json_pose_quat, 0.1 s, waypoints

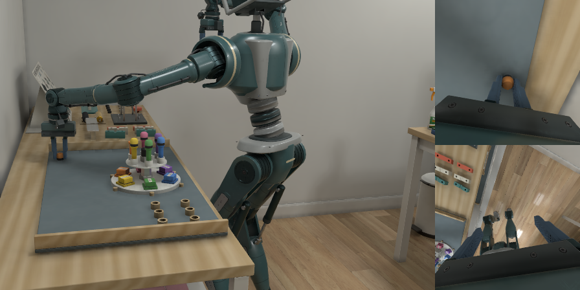R 379 -174 389, 0 0 -100, 0 -100 0, 110. L 447 574 31, -1 1 -100, 68 73 0, 23. Base. Camera -1005 1547 557, 59 -76 -27, -78 -62 4
{"right": {"position": [0.379, -0.174, 0.389], "rotation": [0.000, 1.000, 0.000, 0.000], "gripper": 0.110}, "left": {"position": [0.447, 0.574, 0.031], "rotation": [0.005, -0.367, -0.930, -0.001], "gripper": 0.023}, "base": [0.000, 0.000, 0.000]}

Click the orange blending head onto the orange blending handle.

{"right": {"position": [0.378, -0.174, 0.389]}, "left": {"position": [0.422, 0.572, 0.055], "rotation": [0.004, -0.371, -0.929, -0.003], "gripper": 0.014}}
